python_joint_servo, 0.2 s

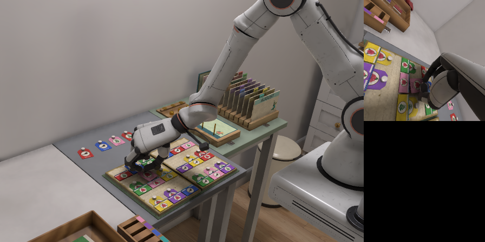R joints -18 41 119 -40 -36 12, 585 271 25, 27 2 -96, 41 90 14, 0, tips 24 53 155, 26 80 157, 9 64 89, -15 60 79, -31 59 72. Torso joints 583. Base. Camera -253 1001 825, 60 -64 -48, -69 -72 9
arm.servo_j([-0.312, 0.714, 2.073, -0.703, -0.630, 0.201])
arm.gripper.move(0.000)
arm.move_thumb(0.024, 0.053, 0.155)
arm.move_index(0.026, 0.080, 0.157)
arm.move_middle(0.009, 0.064, 0.089)
arm.move_ring(-0.015, 0.060, 0.079)
arm.move_little(-0.031, 0.059, 0.072)
torso.move(0.583)
base.move(0.000, 0.000, 0.000)

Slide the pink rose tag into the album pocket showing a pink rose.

arm.servo_j([-0.345, 0.707, 2.096, -0.499, -0.609, 0.110])
arm.move_thumb(0.026, 0.065, 0.149)
arm.move_index(0.028, 0.069, 0.151)
arm.move_little(-0.030, 0.059, 0.072)
